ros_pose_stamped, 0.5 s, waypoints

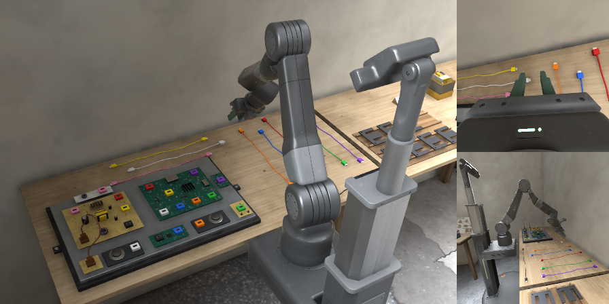R 657 -104 114, 61 14 -78, -3 -98 -21, 30. Base. Camera -761 731 1206, 69 -39 -61, -48 -88 2
pose: {position: {x: 0.6569, y: -0.1041, z: 0.1138}, orientation: {x: -0.942, y: 0.049, z: -0.320, w: 0.094}}
gripper: {position: 0.0300}
base: {forward: 0.0000, left: 0.0000, turn_left: 0.000}

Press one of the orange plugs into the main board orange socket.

pose: {position: {x: 0.6892, y: -0.1593, z: 0.0469}, orientation: {x: -0.939, y: -0.049, z: -0.339, w: 0.023}}
base: {forward: 0.0000, left: 0.0003, turn_left: 0.000}
